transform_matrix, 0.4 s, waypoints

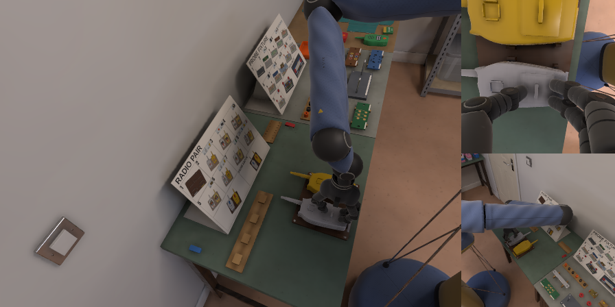R 447 -107 69, 1 0 -100, -98 19 0, 33, tips 0 -28 176, 15 27 178, -15 27 177. Base. Camera 541 371 979, 26 -57 -78, -96 -24 -15
matrix: -0.186 -0.983 0.005 0.447 -0.983 0.186 0.003 -0.107 -0.004 -0.005 -1.000 0.069; gripper: 0.033; thumb: 0.000 -0.028 0.176; index: 0.015 0.027 0.178; middle: -0.015 0.027 0.177
base: 0.000 0.000 0.000

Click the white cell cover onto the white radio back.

matrix: -0.186 -0.983 -0.004 0.447 -0.983 0.186 0.004 -0.107 -0.003 0.005 -1.000 0.071; gripper: 0.042; thumb: 0.000 -0.034 0.177; index: 0.015 0.032 0.178; middle: -0.015 0.031 0.178
